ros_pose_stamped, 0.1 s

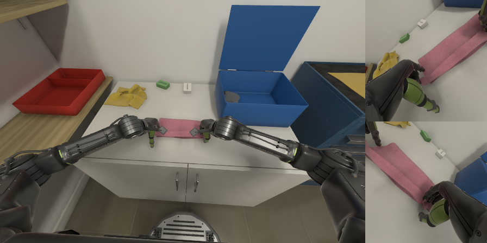R 491 -79 31, 1 5 -100, 98 21 2, 34, tips 14 23 124, 21 71 126, 4 72 125, -12 72 122, -27 74 109. L 484 155 36, 2 -5 -100, -99 10 -3, 68, tips 15 10 124, 15 -102 125, 6 -43 74, -10 -40 66, -21 -39 60. Base. Head 3 49. Camera 101 4 583, 66 3 -75, 5 -100 0
right_pose: {position: {x: 0.4907, y: -0.0793, z: 0.0305}, orientation: {x: -0.630, y: -0.776, z: -0.022, w: 0.011}}
right_gripper: {position: 0.0338}
right_thumb: {thumb_x: 0.0145, thumb_y: 0.0225, thumb_z: 0.1240}
right_index: {index_x: 0.0208, index_y: 0.0711, index_z: 0.1259}
right_middle: {middle_x: 0.0037, middle_y: 0.0716, middle_z: 0.1252}
right_ring: {ring_x: -0.0122, ring_y: 0.0717, ring_z: 0.1216}
right_little: {little_x: -0.0271, little_y: 0.0741, little_z: 0.1093}
left_pose: {position: {x: 0.4840, y: 0.1554, z: 0.0359}, orientation: {x: 0.670, y: -0.742, z: 0.025, w: 0.007}}
left_gripper: {position: 0.0677}
left_thumb: {thumb_x: 0.0149, thumb_y: 0.0100, thumb_z: 0.1237}
left_index: {index_x: 0.0152, index_y: -0.1020, index_z: 0.1250}
left_middle: {middle_x: 0.0064, middle_y: -0.0434, middle_z: 0.0743}
left_ring: {ring_x: -0.0097, ring_y: -0.0402, ring_z: 0.0663}
left_little: {little_x: -0.0213, little_y: -0.0392, little_z: 0.0601}
base: {forward: 0.0000, left: 0.0000, turn_left: 0.000}
head: {pan: 0.049, tilt: 0.850}

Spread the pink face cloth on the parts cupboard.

right_pose: {position: {x: 0.4907, y: -0.0794, z: 0.0304}, orientation: {x: -0.630, y: -0.776, z: -0.022, w: 0.011}}
right_thumb: {thumb_x: 0.0146, thumb_y: 0.0223, thumb_z: 0.1240}
right_index: {index_x: 0.0208, index_y: 0.0719, index_z: 0.1259}
right_middle: {middle_x: 0.0039, middle_y: 0.0715, middle_z: 0.1251}
right_ring: {ring_x: -0.0122, ring_y: 0.0718, ring_z: 0.1216}
right_little: {little_x: -0.0272, little_y: 0.0743, little_z: 0.1093}
left_pose: {position: {x: 0.4850, y: 0.1527, z: 0.0347}, orientation: {x: 0.670, y: -0.742, z: 0.025, w: 0.007}}
left_gripper: {position: 0.0625}
left_thumb: {thumb_x: 0.0149, thumb_y: 0.0050, thumb_z: 0.1246}
left_index: {index_x: 0.0152, index_y: -0.0994, index_z: 0.1255}
left_middle: {middle_x: 0.0064, middle_y: -0.0433, middle_z: 0.0742}
left_ring: {ring_x: -0.0097, ring_y: -0.0402, ring_z: 0.0664}
left_little: {little_x: -0.0211, little_y: -0.0393, little_z: 0.0601}
base: {forward: 0.0000, left: -0.0001, turn_left: 0.000}
head: {pan: 0.048, tilt: 0.850}
